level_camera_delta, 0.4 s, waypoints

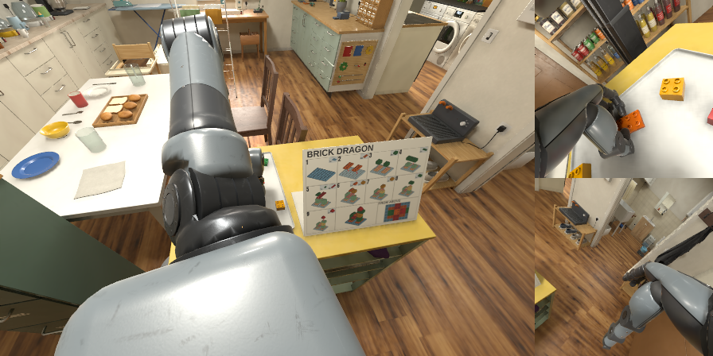R 546 196 73, 0 100 0, 95 0 32, 96, tips 17 -13 122, 29 106 123, 6 107 125, -18 107 121. L -54 641 363, -1 100 0, -12 0 99, 12, tips 17 -25 107, 25 -64 108, 6 -44 74, -13 -40 66. Base. Head 71 49. Camera 1510, 0 75 66, 100 0 0

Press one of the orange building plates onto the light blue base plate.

R500501500500500500500 L500500500500499500488t501491497i499510496m500500495r500500495 B500500500
